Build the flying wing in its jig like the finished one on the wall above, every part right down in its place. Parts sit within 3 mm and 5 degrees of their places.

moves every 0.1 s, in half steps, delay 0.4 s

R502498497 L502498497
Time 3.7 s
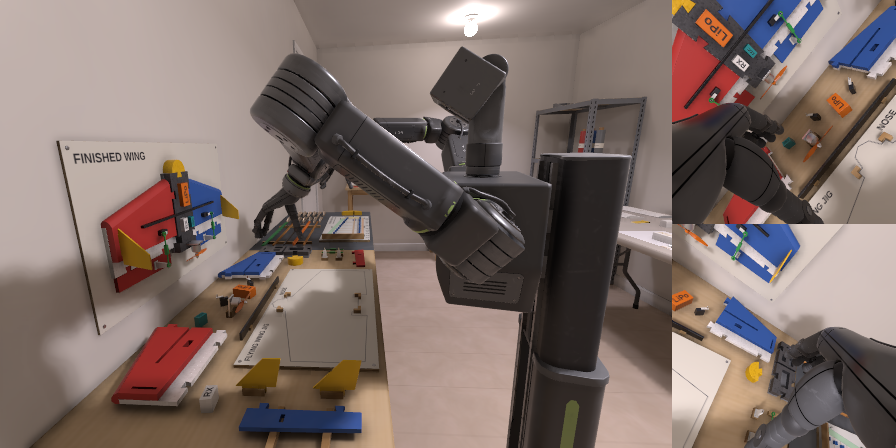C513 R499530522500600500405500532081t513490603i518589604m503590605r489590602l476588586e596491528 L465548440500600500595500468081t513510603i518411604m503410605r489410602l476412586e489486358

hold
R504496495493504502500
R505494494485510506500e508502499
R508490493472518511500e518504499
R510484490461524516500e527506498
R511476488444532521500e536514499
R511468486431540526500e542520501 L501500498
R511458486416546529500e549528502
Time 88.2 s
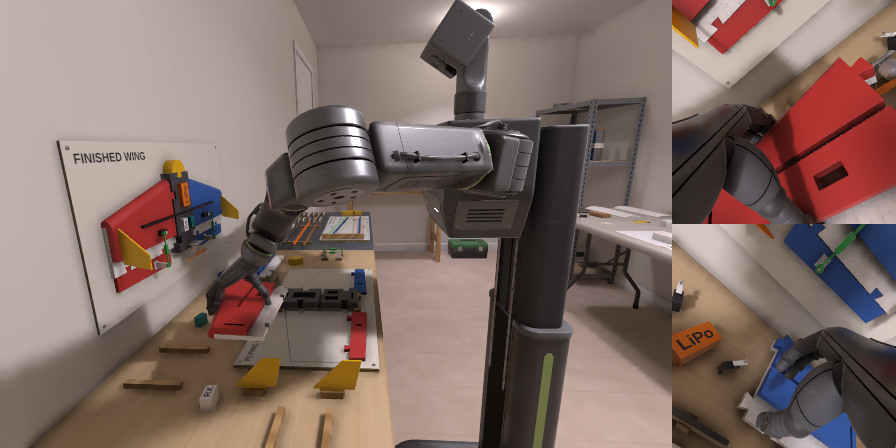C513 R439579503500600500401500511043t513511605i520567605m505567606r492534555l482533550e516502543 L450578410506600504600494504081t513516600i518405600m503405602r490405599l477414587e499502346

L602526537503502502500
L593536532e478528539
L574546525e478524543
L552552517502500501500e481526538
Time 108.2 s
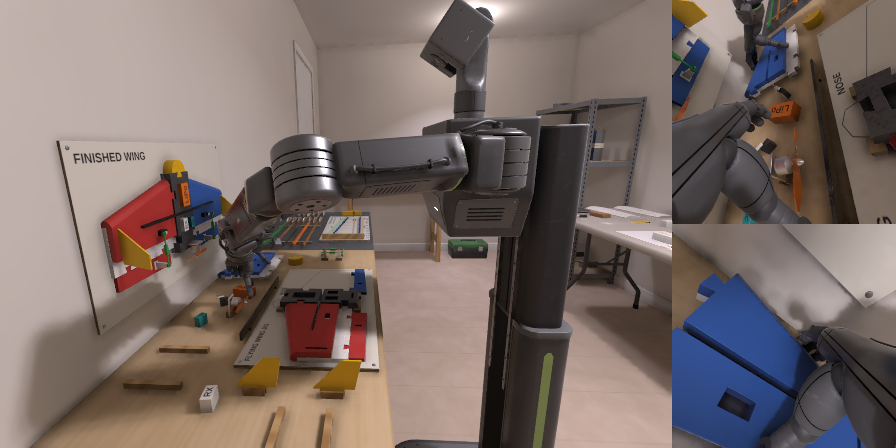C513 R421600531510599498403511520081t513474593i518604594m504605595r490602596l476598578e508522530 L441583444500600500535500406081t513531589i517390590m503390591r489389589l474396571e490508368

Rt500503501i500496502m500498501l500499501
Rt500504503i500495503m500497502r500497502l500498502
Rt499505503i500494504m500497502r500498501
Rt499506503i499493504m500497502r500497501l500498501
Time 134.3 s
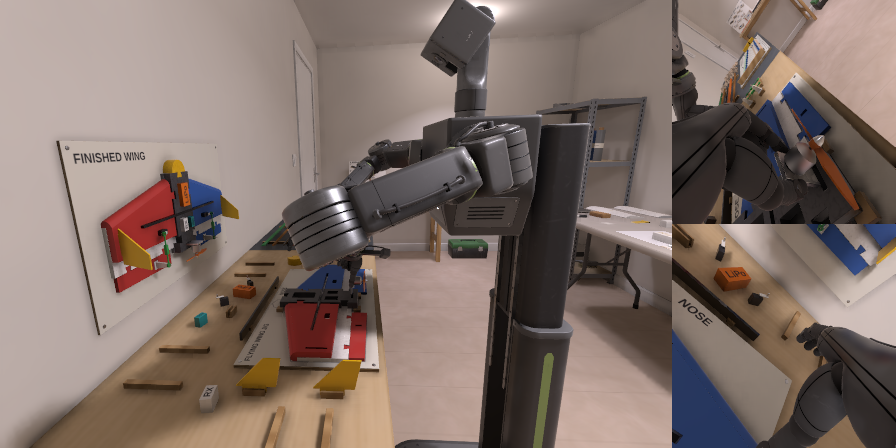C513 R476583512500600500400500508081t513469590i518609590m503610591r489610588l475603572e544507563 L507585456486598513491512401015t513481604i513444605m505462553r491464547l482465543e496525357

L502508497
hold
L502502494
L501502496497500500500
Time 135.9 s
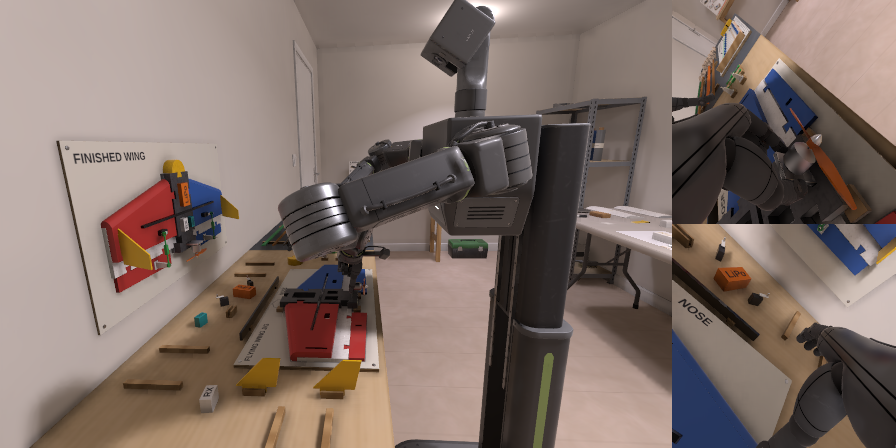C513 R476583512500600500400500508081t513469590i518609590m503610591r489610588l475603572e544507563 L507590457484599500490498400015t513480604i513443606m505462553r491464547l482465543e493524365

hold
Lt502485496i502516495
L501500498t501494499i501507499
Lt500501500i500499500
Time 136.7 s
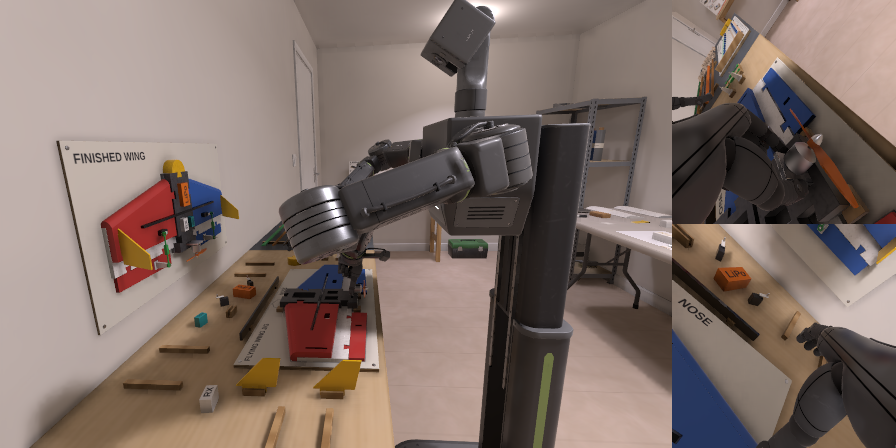C513 R476583512500600500400500508081t513469590i518609590m503610591r489610588l475603572e544507563 L507591457484599500490498400016t514481604i513443606m505462553r491464547l482465543e493525365

Lt500505500i500494500m500501504r500500503l500500502
Lt500503500m500502506l500502504
Lt500501500m500501506r500502506l501503504
Ri500500501 Lm500500505l501502504
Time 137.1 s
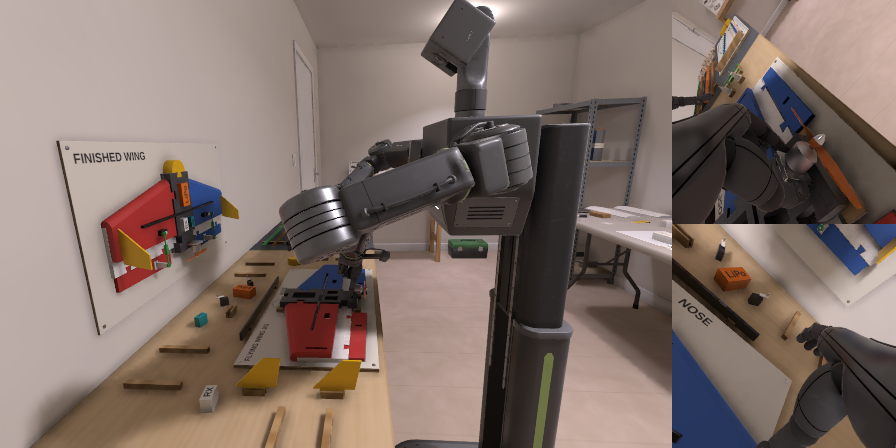C513 R476583512500600500400500508081t513469590i518609590m503610591r489610588l475603572e544507563 L507591457484599500490498400020t513484604i513441606m505462553r491464547l482465543e493525365

Rt500502503i501497504m500498502r500497502 Lm500499504r500500503l500500502
Rt502508507i502490509m501493506r500476509l500492508 Lm500500503r500500502l500500502
Rt502514511i502484512m502486511r501437498l503459516
Rt501517511i501481512m502482512r502430475l507434498 Lr500501502
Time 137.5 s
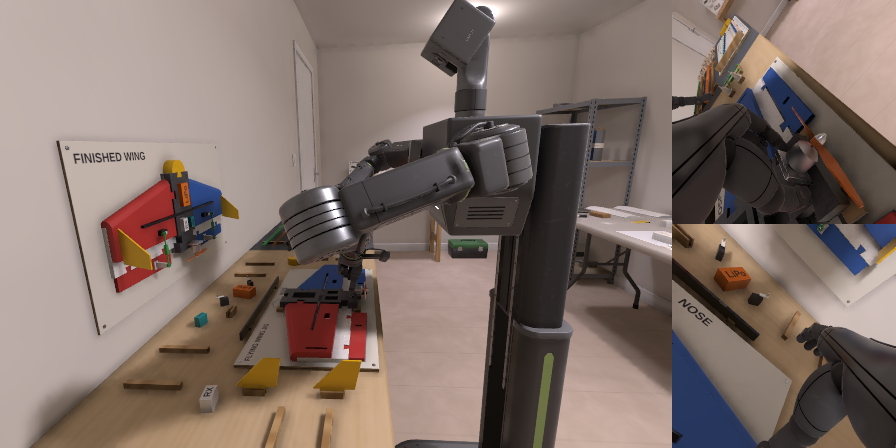C513 R476583512500600500400500508081t513469590i518609590m503610591r489610588l475603572e544507563 L507591457484599500490498400025t513487604i513435606m505464558r491465552l482467547e493525365

Rt501513507i501488506r502450459l507440471 Ll500500501
Rt498508503i500494503l504468463
Rm500497501l501493476
hold
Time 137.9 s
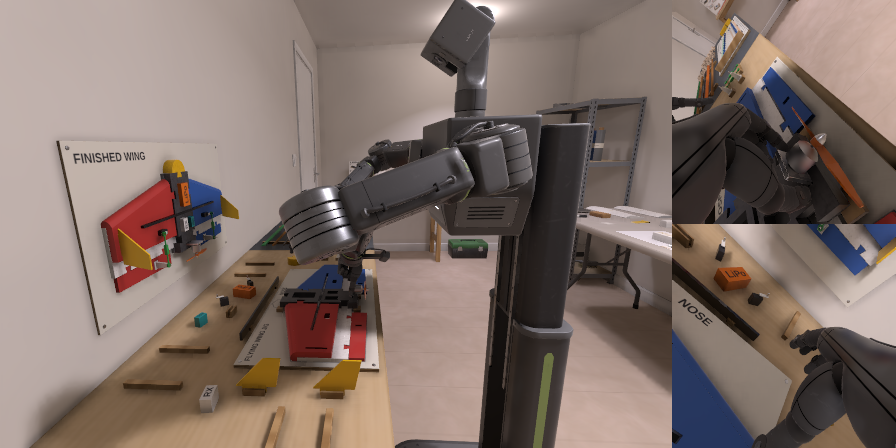C513 R476583512500600500400500508081t514476596i519602598m504604597r490584597l475593583e544507563 L507591457484599500490498400025t513487604i513435606m505464562r491465554l482467549e493525365

Rl500500497
R497500490t500510501i500492501m500494500l501500498 L502490497l501500500
R490500477t500515501i500486501m500489500 L502476497
R475502456t500516501i500486501m500487500 L501456496
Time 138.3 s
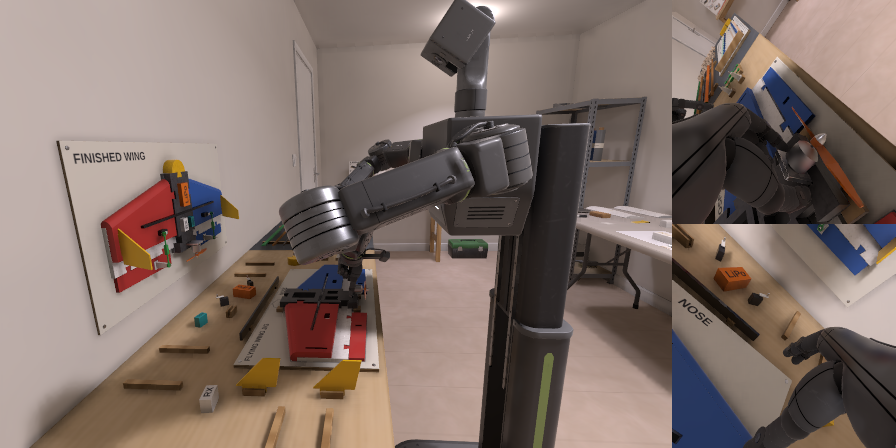C513 R476583512500600500400500508081t513489603i520590604m505590605r492534556l482533552e544507563 L507591457484599500490498400025t513487604i513435606m505464562r491466555l482467550e493525365

R460504430t500513500i500488500m500487500 L497438490
R445506406t500514500i500488500m500487500 L490434477501500498500e495436476
R436508389t500513500i500489500m500488500 L480446457500500497500e504436455
R432508384t500506500i500490500m500488500 L470464440501500496500
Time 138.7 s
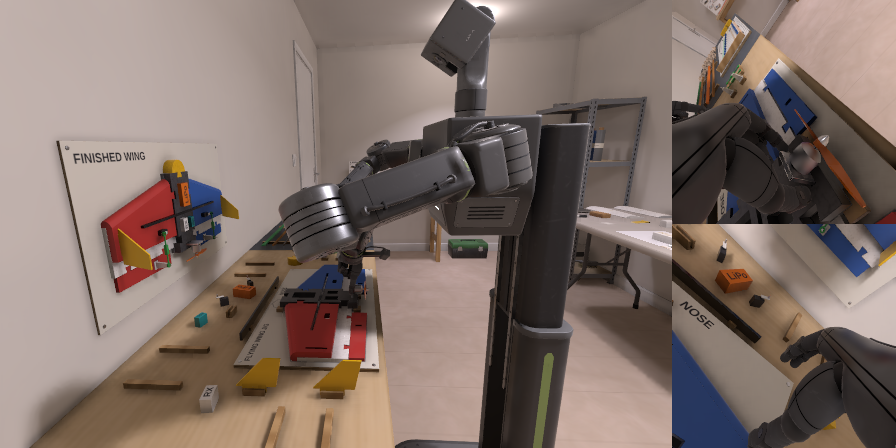C513 R475583510500600500400500508068t513500604i520579605m505583605r492534556l482533550e543507562 L508589457484599500490498400025t513487604i513435606m505464562r491466555l482467550e493525365

R435508386t500504500i500495500m500495500e398512409 L463480430
R442506394t500502500i500496500m500495500e413512410 L461490426501500496500
R448506406t500501500m500499500r500500499e428510416 L461494426
R452506417t500506499i500496499m500497499r500500498l500500499e442512424 L457498420499498494500
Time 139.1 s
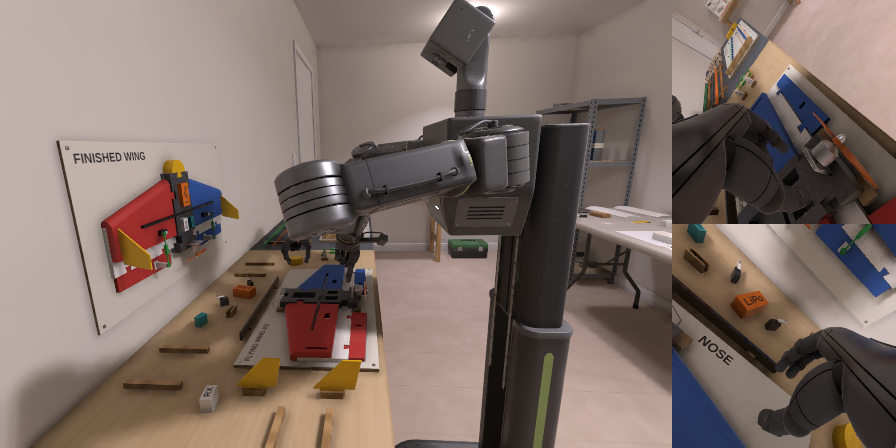C513 R466584495500600500400500508038t513516604i520565605m505567605r492534556l482533550e528508554 L505580453485599500490498400025t513487604i513435606m505464562r491466555l482467550e492516361

R456510425t500499500i500499500m500501500r500500499l499500500e449516424 L453500412499498494500
R457512428t500504500i500498500m500498500l500500499e455516426 L444500401499498494500
R460516427t500498501i500501501m500499501r500500501l500500501 L438500389499498494500
R465522436502500501500i500501500 L436500382499500494500
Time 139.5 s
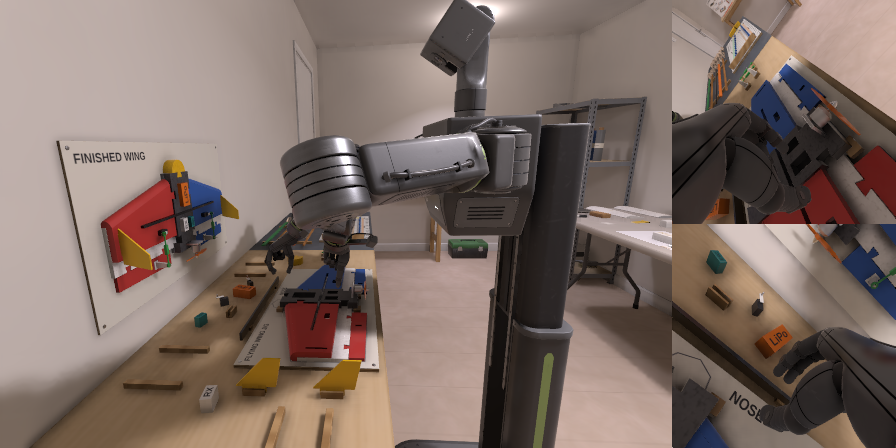C513 R455586478500600500400500508030t513518604i520560605m505562605r492534555l482533550e513510539 L499578441487599500490499400025t513487604i513435606m505464562r491466555l482467550e497509349

R475526454 L436500379500500493500
R486524472 L436502379500500493500
R494516488 L436502379499500492500
L434502381
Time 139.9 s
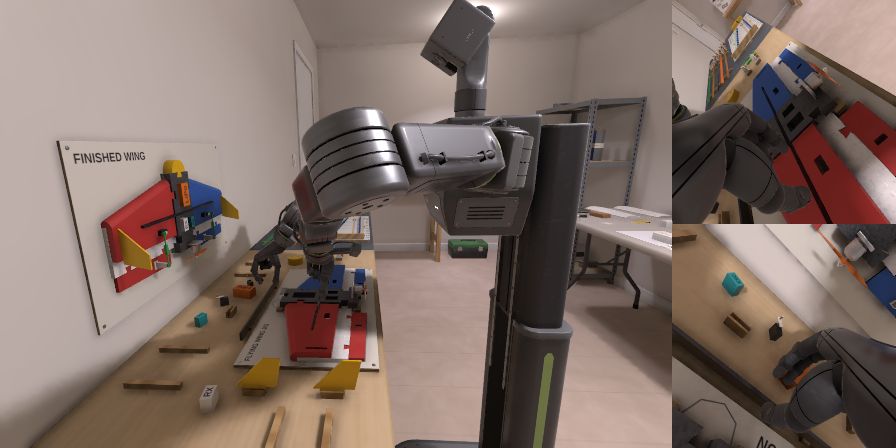C513 R449588468500600500400500508027t513520604i520558605m505560605r492534555l482533549e505512527 L490578426490600500491499400025t513487604i513435606m505464562r491466555l482467550e505503337

L433500380499500494500
L435500384499500494500e517510488
L440500393499500494500e505506496
L452500411499500494500e500500500
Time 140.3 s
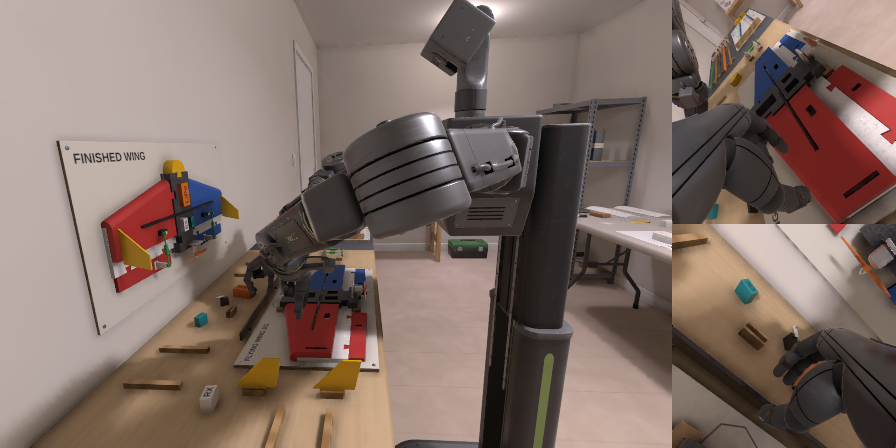C513 R445592461500600501400500508029t513519605i520560605m505560605r492534556l482533550e502516520 L478579403495600500492500400025t513487604i513435606m505464562r491466555l482467550e516506327

L465500434
L478500459
L488498479498500499500
hold
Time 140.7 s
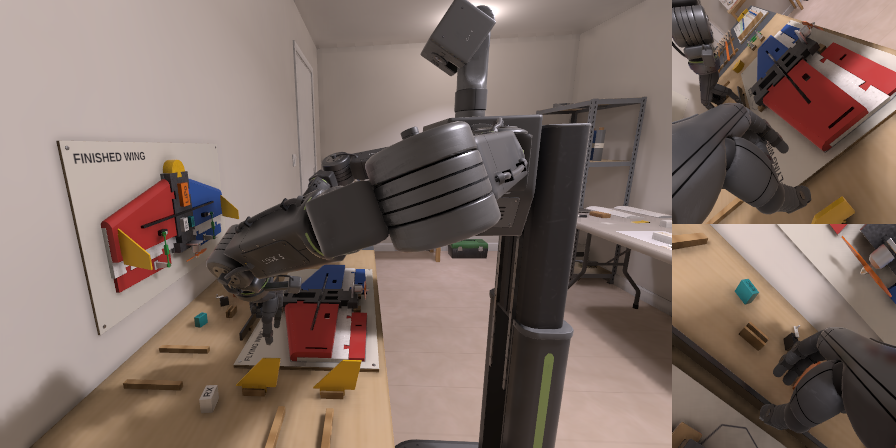C513 R445592461500600501400500508029t513519605i520560605m505560605r492534556l482533550e502516520 L467579384499600501492501400025t513487604i513435606m505464562r491466555l482467550e521508323

hold
hold
hold
hold
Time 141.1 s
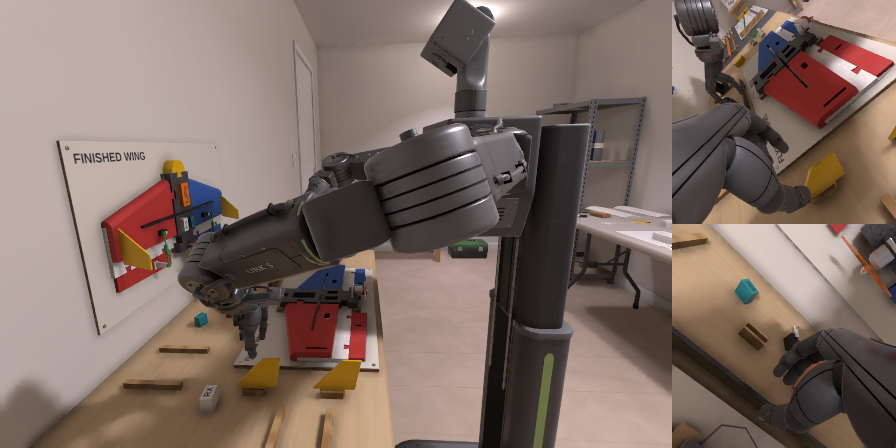C513 R445592461500600501400500508029t513519605i520560605m505560605r492534556l482533550e502516520 L463579377500600501492501400025t513487604i513435606m505464562r491466555l482467550e520508323

L504498505
R502498504
L504498505
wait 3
R502508504t500507500i500495500m500495500
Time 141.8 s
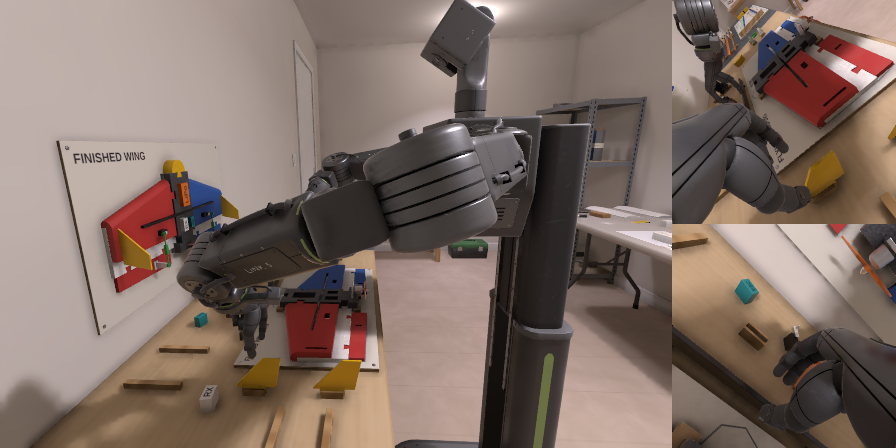C513 R445592461500600501400500508029t513519605i520560605m505560605r492534556l482533550e502516520 L463579377501600500492500400025t513487604i513435606m505464562r491466555l482467550e520508323

R504518505497500500500
R504528505i500495500m500495500
R504532505t500506500i500495500m500495500
R505530504t500506500i500495500m500495500e498516489
R503524502t500506500i500495500m500495500
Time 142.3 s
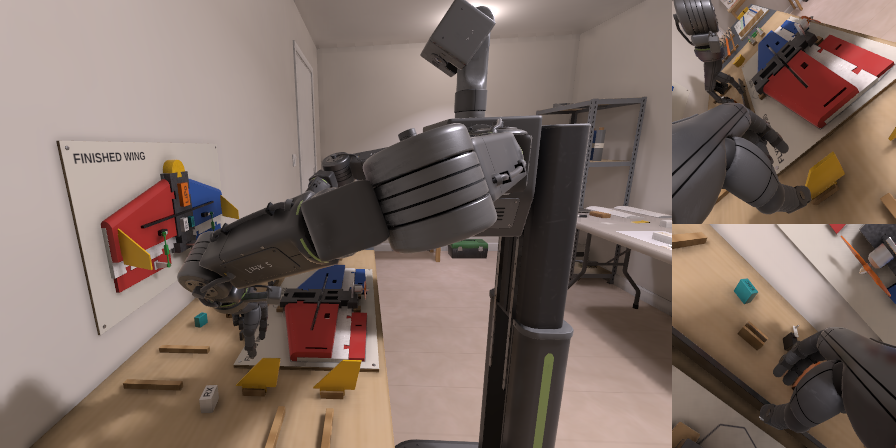C513 R445592461500600501400500508027t513519605i520559605m505559605r492534556l482533550e502516520 L463579377501600500492500400025t513487604i513435606m505464562r491466555l482467550e520508323

R503516502t500506500i500495500m500494500
Rt500506500i500495500m500494500
Rt500506500i500494500m500494500
Rt500501499m500499499
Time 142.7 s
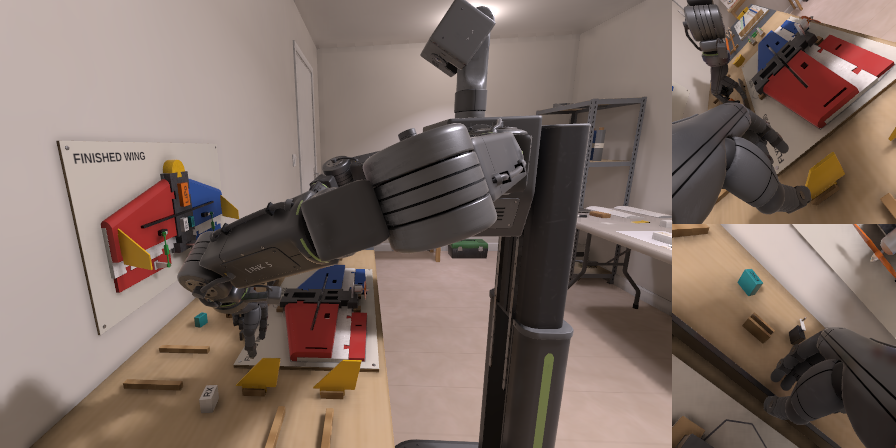C513 R445597462500600500400500508012t513528605i520552605m505552606r492534556l482533550e503519520 L463579377501600500492500400025t513487604i513435606m505464562r491466555l482467550e520508323

Rt500508497i500498499m500497498l500500499
Rt501513495i499497498m500496497r500500497l501500498
Rt501514495
Rt501512496i499496498l501500498
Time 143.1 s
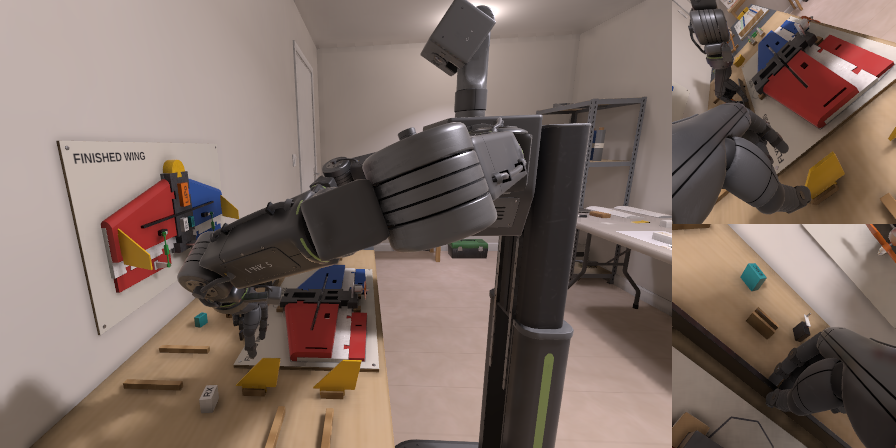C513 R445599462500600499400500508003t513532606i520547606m505547606r492534556l482533550e502520519 L463579377501600500492500400025t513487604i513435606m505464562r491466555l482467550e520508323

R502492501i499495498r500500498l501500498
R502480501r500500498
R503460500
R506440502r500500498l500500498
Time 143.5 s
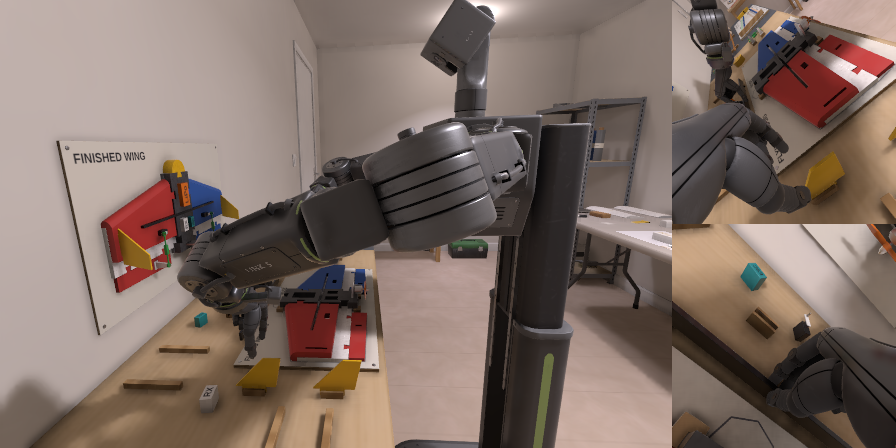C513 R445600462500600500400500508002t513533605i520547606m506547605r492534554l482533549e502520519 L463579377501600500492500400025t513487604i513435606m505464562r491466555l482467550e520508323

R520432500
R543436500e505458524
R565452496m499495498r500500498l500500498
R581472496503500500500
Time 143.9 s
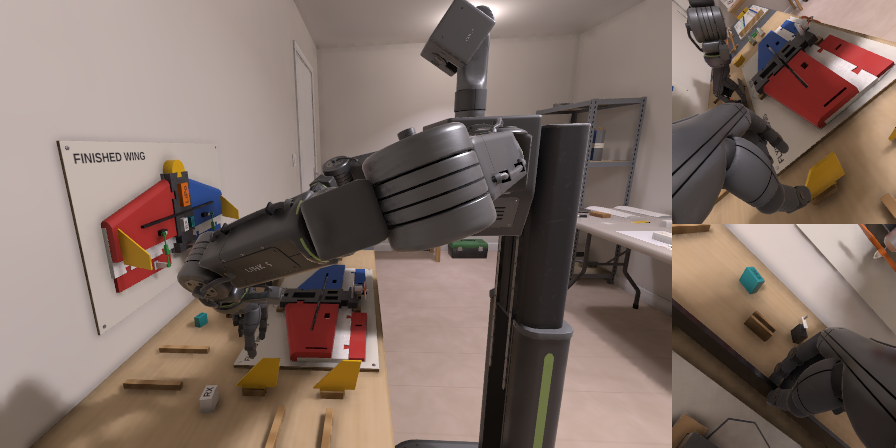C513 R445597462500600499400500508002t513533605i520547605m506547605r492534552l483533547e502519520 L463579377501600500492500400025t513487604i513435606m505464562r491466555l482467550e520508323

R589488494
R598500493
R605508494503500500500r500501499l500501499e504502508
R610512493e495484494
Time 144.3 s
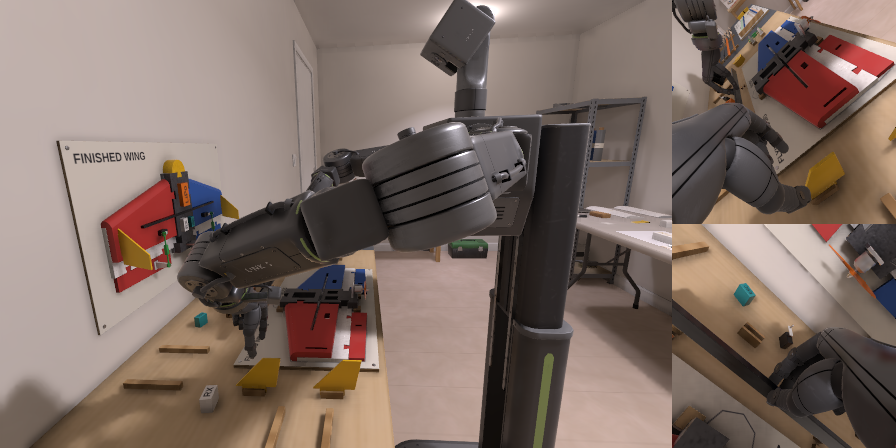C513 R451587461500600499400500508002t513533605i520547605m505547605r492534550l482533545e503513524 L463579377501600500492500400025t513487604i513435606m505464562r491466555l482467550e520508323

R608510493e487468480
R598510493e485468474
R578508496503500500500r499501499l500501500e485474474
R557506498e486478472
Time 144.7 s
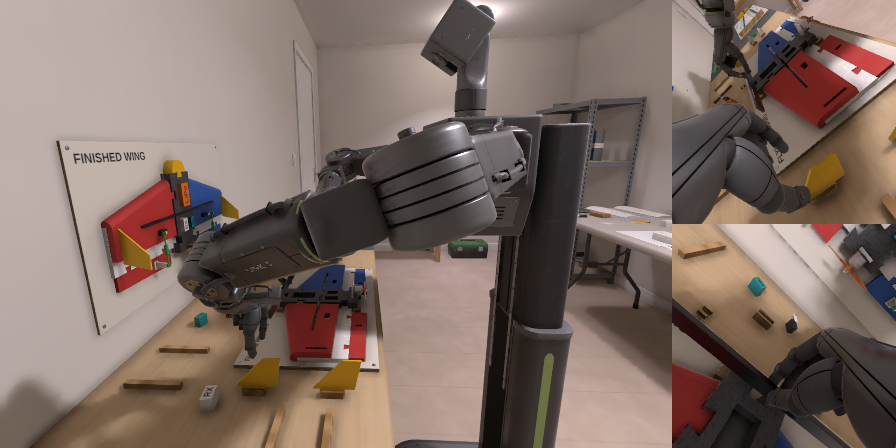C513 R466586460499600501400499508002t513533605i520547605m505547606r492534548l482533544e505513527 L463579377501600500492500400025t513487604i513435606m505464562r491466555l482467550e520508323

R538504499e490486480
hold
hold
hold
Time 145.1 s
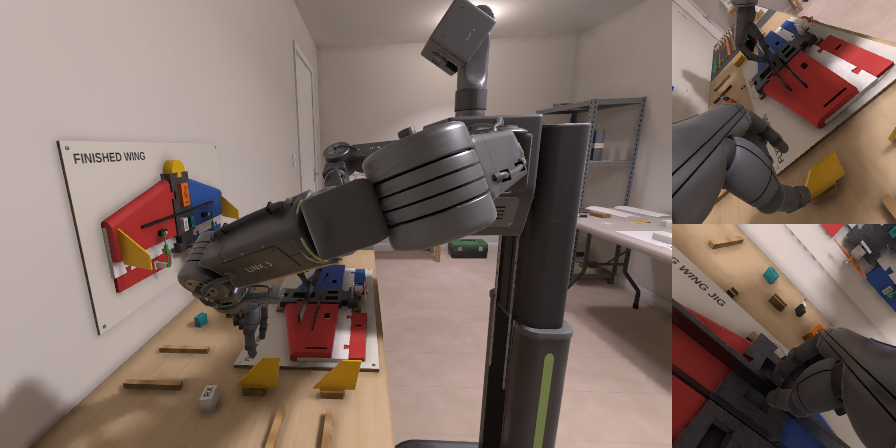C513 R482587459499600502400499508002t513533605i520547605m505547606r492535548l482534543e503508524 L463579377501600500492500400025t513487604i513435606m505464562r491466555l482467550e520508323

R503500502
hold
hold
hold
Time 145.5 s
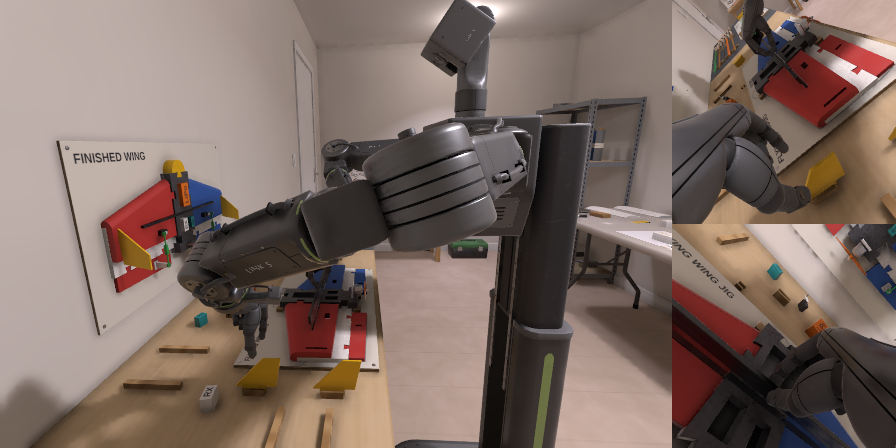C513 R486588459499600503400499508002t513533605i520547605m505547606r491535547l482535543e502507521 L463579377501600500492500400025t513487604i513435606m505464562r491466555l482467550e520508323

R504500501502500501500e496494495
R504504501502500504500e494492485
R504504501502500507500e493496482
R506506499502498507500e493498482
R507506500502498507500e493494480
R506506502502500507500e491488476
R504508501
